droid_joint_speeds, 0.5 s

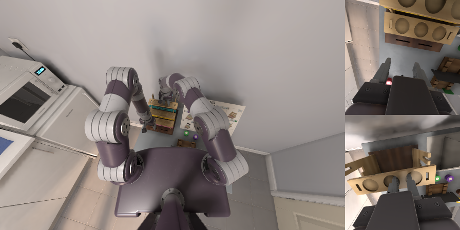R joints -27 58 19 54 0 49 38, 531 46 200, 0 0 -100, -19 -98 0, 25. L joints -4 33 38 105 0 3 -9, 361 166 147, 0 0 -100, -23 -97 0, 62. Torso joints 867. Base. Head 0 60. Camera 11 1 926, 50 0 -87, 0 -100 0

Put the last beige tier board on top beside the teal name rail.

[-0.01, 0.14, -0.04, -0.11, 0.00, 0.02, 0.04, 0.84, 0.00, 0.00, 0.00, 0.00, 0.01, 0.00, -0.01, 0.34, 0.000, 0.000, 0.000, 0.000, 0.00, 0.00]
